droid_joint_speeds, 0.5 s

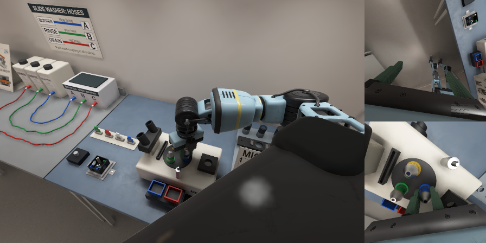R joints 73 52 -79 110 -110 85 62, 410 -254 120, -1 0 -100, -9 -100 0, 25. L joints 113 68 -76 120 107 -109 56, 349 326 406, 0 -1 -100, 0 -100 1, 110. Torso joints 504. Base. Head -32 44. Camera 101 -44 653, 61 -38 -69, -53 -85 0

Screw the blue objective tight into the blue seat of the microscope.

[-0.10, -0.02, 0.12, -0.01, -0.04, 0.06, 1.11, 0.84, 0.00, 0.00, 0.00, 0.00, 0.00, 0.00, 0.00, 0.00, 0.000, 0.000, 0.000, 0.000, 0.00, 0.00]
